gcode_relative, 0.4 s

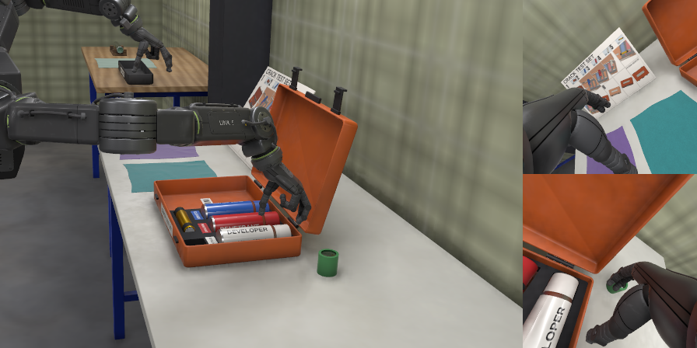R 596 -382 108, -14 5 -99, 88 -46 -15, 66, tips 13 0 105, 20 79 105, 6 79 105, -8 34 55, -18 34 49. L 517 268 305, 0 0 -100, -100 0 0, 81, tips 13 11 103, 20 -89 104, 5 -90 105, -8 -33 56, -18 -32 50. Base. Camera -2 -1441 607, 43 84 -32, 90 -44 5

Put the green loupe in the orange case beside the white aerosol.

T1 G91 G1 X47.3 Y-55.4 Z6.7 A-1.4 B-5.0 C-2.7 S65.8
T1 M100 (little) 0.7 -0.6 1.1
